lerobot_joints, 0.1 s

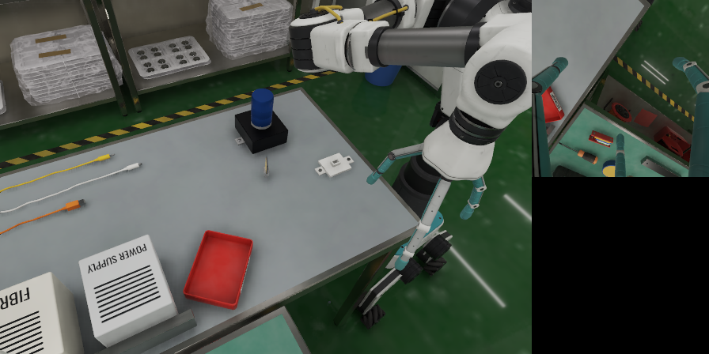R joints 97 0 -65 98 94 -115 10, 488 162 229, 0 0 -100, 1 100 0, 175, tips 0 -95 200, 82 47 200, -82 47 200. Torso joints 265. Base. Camera 900 269 729, -40 -49 -78, -81 58 5
{"j1.pos": 97.1, "j2.pos": -0.2, "j3.pos": -64.8, "j4.pos": 98.0, "j5.pos": 94.4, "j6.pos": -114.8, "j7.pos": 9.9, "grip.pos": 100, "thumb_x.pos": 0.0, "thumb_y.pos": -95.0, "thumb_z.pos": 199.6, "index_x.pos": 82.4, "index_y.pos": 47.4, "index_z.pos": 199.7, "middle_x.pos": -82.4, "middle_y.pos": 47.4, "middle_z.pos": 199.7, "t1.pos": 264.7, "forward.pos": 0.0, "left.pos": 0.0, "turn_left.pos": 0.0}

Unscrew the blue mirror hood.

{"j1.pos": 99.4, "j2.pos": 7.0, "j3.pos": -67.7, "j4.pos": 104.0, "j5.pos": 98.8, "j6.pos": -111.0, "j7.pos": 20.5, "grip.pos": 89, "thumb_x.pos": 0.0, "thumb_y.pos": -83.0, "thumb_z.pos": 199.6, "index_x.pos": 72.4, "index_y.pos": 41.4, "index_z.pos": 199.7, "middle_x.pos": -72.4, "middle_y.pos": 41.4, "middle_z.pos": 199.7, "t1.pos": 265.5, "forward.pos": 0.0, "left.pos": -0.1, "turn_left.pos": 0.0}
